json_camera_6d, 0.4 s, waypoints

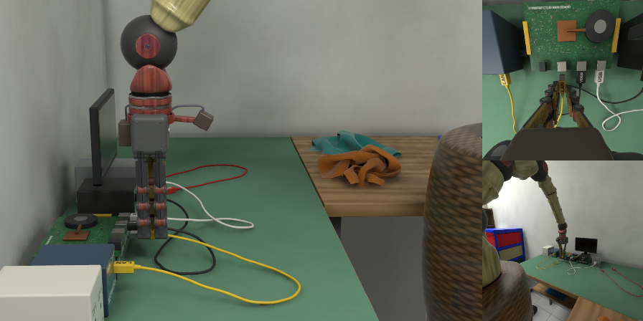R -137 99 1070, -1 97 25, -6 -25 97, 13. Base. Camera 432, 0 -97 -26
{"arm": {"position": [-0.137, 0.099, 1.070], "rotation": [-0.998, 0.003, -0.060, -0.059, -0.252, 0.966], "gripper": 0.013}, "base": [0.000, 0.000, 0.000]}

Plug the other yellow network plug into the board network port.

{"arm": {"position": [-0.151, 0.099, 1.070], "rotation": [-0.999, 0.010, -0.054, -0.054, -0.250, 0.967], "gripper": 0.000}, "base": [-0.001, 0.000, 0.000]}
